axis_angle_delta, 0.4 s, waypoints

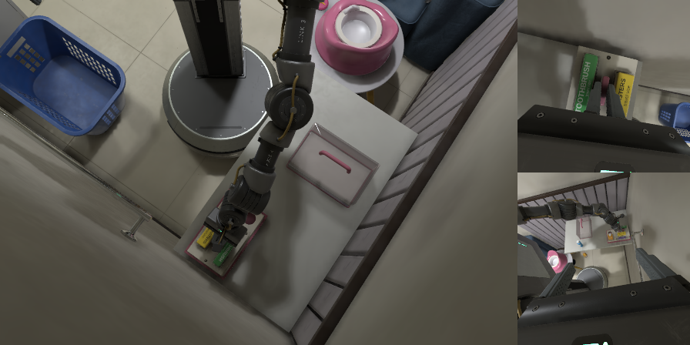R 337 -271 706, 37 60 -71, 85 -52 0, 110. L 698 39 104, 39 -27 -88, -59 -81 -1, 11. Base. Camera 730 143 1445, -17 1 -99, 2 100 1

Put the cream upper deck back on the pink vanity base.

right position: 0.0 0.0 0.0
left position: 0.0 0.0 -0.9; gripper: 0.0
base: 0.0 0.0 0.0
